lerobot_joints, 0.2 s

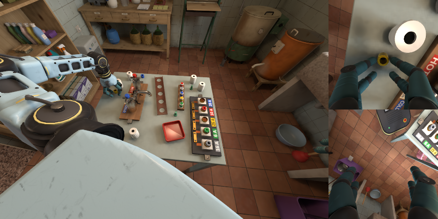R joints 112 77 -90 117 104 -107 -25, 388 -320 255, 0 0 -100, 38 93 0, 112, tips 19 -66 131, 19 66 131, -19 66 131, -19 -66 131. L joints 69 103 -92 98 -88 67 -46, 314 565 21, -1 0 -100, 77 -64 0, 28, tips 19 22 131, 19 -22 131, -19 -22 131, -19 22 131. Torso joints 711. Base. Head 35 57. Camera 109 41 547, 44 31 -84, 57 -82 0
{"right_j1.pos": 111.6, "right_j2.pos": 76.7, "right_j3.pos": -89.8, "right_j4.pos": 117.1, "right_j5.pos": 104.4, "right_j6.pos": -106.5, "right_j7.pos": -25.3, "right_grip.pos": 100, "right_thumb_x.pos": 18.6, "right_thumb_y.pos": -65.9, "right_thumb_z.pos": 131.2, "right_index_x.pos": 18.6, "right_index_y.pos": 65.7, "right_index_z.pos": 131.2, "right_middle_x.pos": -18.6, "right_middle_y.pos": 65.7, "right_middle_z.pos": 131.2, "right_ring_x.pos": -18.6, "right_ring_y.pos": -65.7, "right_ring_z.pos": 131.2, "left_j1.pos": 69.1, "left_j2.pos": 102.8, "left_j3.pos": -92.2, "left_j4.pos": 97.6, "left_j5.pos": -88.1, "left_j6.pos": 67.5, "left_j7.pos": -45.6, "left_grip.pos": 25, "left_thumb_x.pos": 18.6, "left_thumb_y.pos": 22.0, "left_thumb_z.pos": 131.0, "left_index_x.pos": 18.6, "left_index_y.pos": -22.0, "left_index_z.pos": 131.1, "left_middle_x.pos": -18.6, "left_middle_y.pos": -22.0, "left_middle_z.pos": 130.6, "left_ring_x.pos": -18.6, "left_ring_y.pos": 21.8, "left_ring_z.pos": 131.0, "t1.pos": 710.6, "forward.pos": 0.0, "left.pos": 0.0, "turn_left.pos": 0.0, "pan.pos": 35.0, "tilt.pos": 57.0}

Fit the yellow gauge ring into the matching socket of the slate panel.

{"right_j1.pos": 111.6, "right_j2.pos": 76.7, "right_j3.pos": -89.8, "right_j4.pos": 117.1, "right_j5.pos": 104.5, "right_j6.pos": -106.5, "right_j7.pos": -25.3, "right_grip.pos": 100, "right_thumb_x.pos": 18.6, "right_thumb_y.pos": -65.8, "right_thumb_z.pos": 131.2, "right_index_x.pos": 18.6, "right_index_y.pos": 65.7, "right_index_z.pos": 131.2, "right_middle_x.pos": -18.6, "right_middle_y.pos": 65.7, "right_middle_z.pos": 131.2, "right_ring_x.pos": -18.6, "right_ring_y.pos": -65.7, "right_ring_z.pos": 131.2, "left_j1.pos": 69.1, "left_j2.pos": 102.8, "left_j3.pos": -92.2, "left_j4.pos": 97.6, "left_j5.pos": -88.1, "left_j6.pos": 67.5, "left_j7.pos": -45.6, "left_grip.pos": 17, "left_thumb_x.pos": 18.6, "left_thumb_y.pos": 17.2, "left_thumb_z.pos": 131.0, "left_index_x.pos": 18.6, "left_index_y.pos": -17.1, "left_index_z.pos": 131.1, "left_middle_x.pos": -18.6, "left_middle_y.pos": -18.1, "left_middle_z.pos": 130.6, "left_ring_x.pos": -18.6, "left_ring_y.pos": 17.4, "left_ring_z.pos": 131.0, "t1.pos": 710.6, "forward.pos": -0.2, "left.pos": 0.1, "turn_left.pos": 0.0, "pan.pos": 35.0, "tilt.pos": 57.0}
